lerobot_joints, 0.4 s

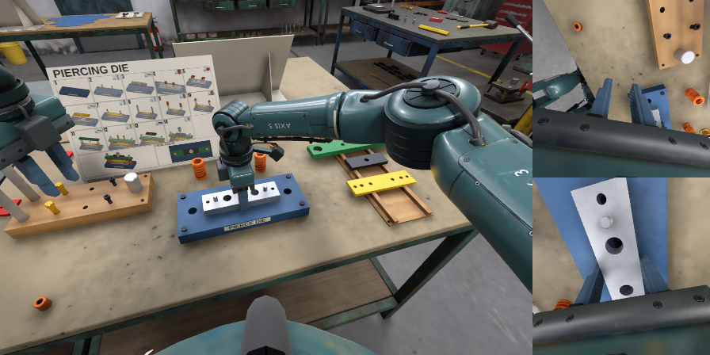R joints 94 -5 -112 60 -75 72 -44, 511 61 44, 0 0 -100, -96 -28 0, 50. L joints 103 71 -86 113 -80 103 -62, 391 330 214, -1 1 -100, 96 -27 -1, 26. Torso joints 369. Base. Head 0 43. Camera 113 0 482, 73 0 -68, 0 -100 0
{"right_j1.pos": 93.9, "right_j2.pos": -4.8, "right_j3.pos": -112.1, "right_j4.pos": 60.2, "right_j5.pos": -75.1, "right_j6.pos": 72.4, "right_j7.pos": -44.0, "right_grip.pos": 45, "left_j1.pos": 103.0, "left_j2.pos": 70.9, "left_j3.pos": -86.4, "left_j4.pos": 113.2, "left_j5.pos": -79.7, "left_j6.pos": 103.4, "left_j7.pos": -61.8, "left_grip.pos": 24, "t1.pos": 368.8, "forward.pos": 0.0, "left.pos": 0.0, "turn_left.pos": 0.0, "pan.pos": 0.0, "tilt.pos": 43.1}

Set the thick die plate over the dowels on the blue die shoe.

{"right_j1.pos": 93.8, "right_j2.pos": -4.7, "right_j3.pos": -112.2, "right_j4.pos": 60.4, "right_j5.pos": -75.2, "right_j6.pos": 72.2, "right_j7.pos": -43.9, "right_grip.pos": 62, "left_j1.pos": 103.0, "left_j2.pos": 70.9, "left_j3.pos": -86.4, "left_j4.pos": 113.2, "left_j5.pos": -79.7, "left_j6.pos": 103.5, "left_j7.pos": -61.8, "left_grip.pos": 24, "t1.pos": 368.8, "forward.pos": 0.0, "left.pos": -0.1, "turn_left.pos": 0.0, "pan.pos": 0.0, "tilt.pos": 43.1}
